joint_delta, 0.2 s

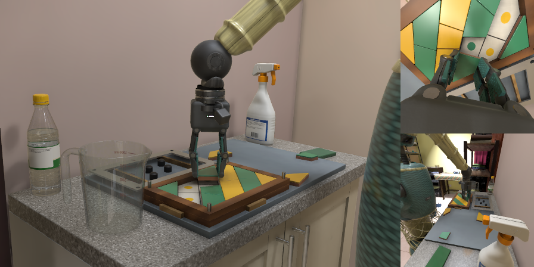R joints 148 -2 50 115 -31 -47 98, 511 166 65, -1 1 -100, 50 87 0, 43. Torso joints 477. Camera -199 655 339, 81 -54 -23, -54 -84 3

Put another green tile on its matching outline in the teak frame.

R499497497501499504500490
